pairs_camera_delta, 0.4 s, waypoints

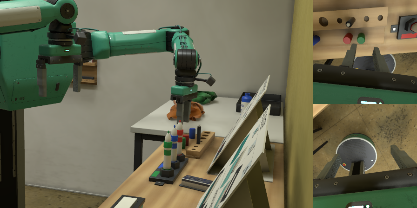R -257 -38 1210, -4 98 19, -58 13 -80, 110. L 92 55 1555, -4 98 19, -52 14 -84, 37. Base. Camera 453, 4 -98 -19

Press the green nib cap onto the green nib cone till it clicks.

R: position x=+0 y=+0 z=+0 | L: position x=+1 y=+33 z=+18 rotation rx=+1.7 ry=-45.8 rz=-8.4 | base forward=+0 left=+0 turn_left=+0.0
